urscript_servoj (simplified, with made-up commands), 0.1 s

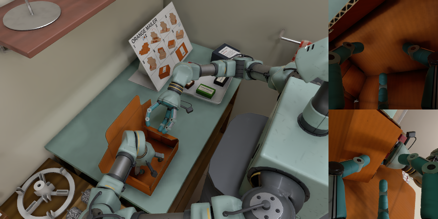R joints 48 40 -55 107 -96 66 114, 449 -26 150, -3 86 -50, -2 50 86, 59, tips 0 -36 146, 33 19 147, -34 19 147. L joints 73 33 -95 107 -126 76 145, 447 63 31, 2 -29 -96, -3 96 -29, 78, tips 0 47 147, 41 -23 147, -40 -24 147. Torso joints 407. Base. Camera 137 451 933, 33 -55 -76, -86 -51 -1
right: servoj([0.8294, 0.7059, -0.9585, 1.8616, -1.6839, 1.1503, 1.9979])
right: rq_move(149)
right: set_thumb([0.000, -0.036, 0.146])
right: set_index([0.033, 0.019, 0.147])
right: set_middle([-0.034, 0.019, 0.147])
left: servoj([1.2658, 0.5723, -1.6545, 1.8609, -2.2013, 1.3189, 2.5389])
left: rq_move(116)
left: set_thumb([0.000, 0.047, 0.147])
left: set_index([0.041, -0.023, 0.147])
left: set_middle([-0.040, -0.024, 0.147])
set_torso([0.407])
set_base([0.000, 0.000, 0.0000])

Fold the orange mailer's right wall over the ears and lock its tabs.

right: servoj([0.8254, 0.7096, -0.9763, 1.8414, -1.6960, 1.1558, 1.9773])
right: rq_move(147)
right: set_thumb([0.000, -0.037, 0.146])
right: set_index([0.034, 0.020, 0.147])
right: set_middle([-0.034, 0.020, 0.147])
left: servoj([1.2143, 0.5830, -1.6373, 1.8426, -2.1844, 1.2537, 2.5178])
left: set_thumb([0.000, 0.046, 0.148])
left: set_middle([-0.040, -0.023, 0.147])
set_base([0.000, 0.000, 0.0006])
